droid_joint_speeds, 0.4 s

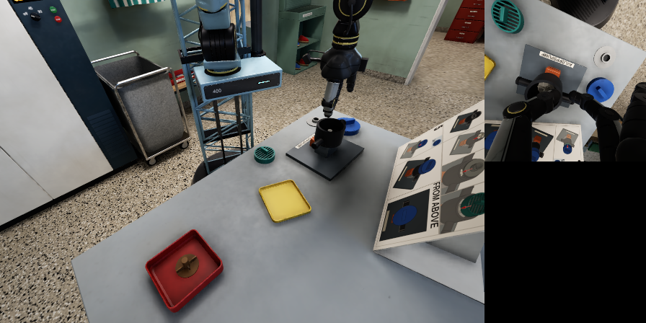R joints 19 22 53 122 -22 47 -84, 519 234 147, -2 3 -100, -67 74 3, 14, tips 0 -21 175, 30 123 159, 0 16 177, -30 123 159. Torso joints 477. Camera 1043 -196 505, -72 18 -67, 30 95 -6

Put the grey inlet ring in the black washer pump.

[-0.39, -0.30, -0.01, 0.33, 0.16, -0.17, 0.88, 0.89, 0.000, -0.003, 0.002, 0.000, 0.001, -0.002, 0.000, 0.009, 0.005, 0.000, 0.006, -0.005, 0.000]
